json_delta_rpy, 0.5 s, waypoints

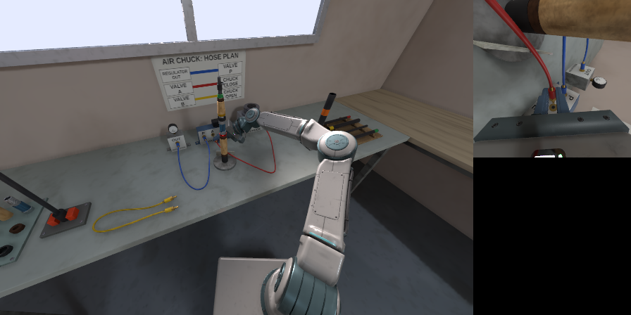R 653 270 55, 4 81 -58, -27 57 78, 13. Base. Camera 6 152 540, 73 2 -68, 3 -100 0

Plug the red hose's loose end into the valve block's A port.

{"arm": {"position": {"x": 10.9, "y": 2.9, "z": 0.1}, "rotation": {"roll": -0.5, "pitch": -0.1, "yaw": -0.5}, "grip": 0.00}, "base": {"forward": -0.1, "left": 0.0, "turn_left": 0.0}}
